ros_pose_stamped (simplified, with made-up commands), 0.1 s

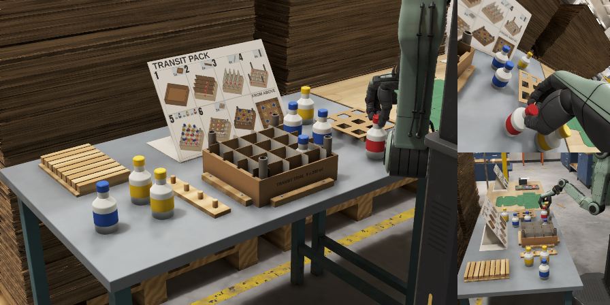R 462 -286 123, 13 -5 -99, 93 -33 14, 21, tips 20 35 149, 30 76 150, 8 74 150, -13 49 71. Base. Camera -815 994 780, 78 -48 -39, -53 -85 -2
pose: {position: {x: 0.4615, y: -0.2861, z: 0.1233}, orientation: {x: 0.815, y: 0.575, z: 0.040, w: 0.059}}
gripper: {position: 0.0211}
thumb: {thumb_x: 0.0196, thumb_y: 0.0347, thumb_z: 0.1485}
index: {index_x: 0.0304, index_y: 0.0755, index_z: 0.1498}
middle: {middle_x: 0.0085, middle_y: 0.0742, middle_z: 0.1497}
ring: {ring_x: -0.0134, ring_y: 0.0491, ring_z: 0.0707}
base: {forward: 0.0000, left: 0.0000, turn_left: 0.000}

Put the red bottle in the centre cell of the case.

pose: {position: {x: 0.4647, y: -0.2690, z: 0.1562}, orientation: {x: 0.818, y: 0.572, z: 0.040, w: 0.059}}
gripper: {position: 0.0064}
thumb: {thumb_x: 0.0206, thumb_y: 0.0497, thumb_z: 0.1445}
index: {index_x: 0.0294, index_y: 0.0685, index_z: 0.1478}
middle: {middle_x: 0.0075, middle_y: 0.0662, middle_z: 0.1467}
ring: {ring_x: -0.0134, ring_y: 0.0500, ring_z: 0.0684}
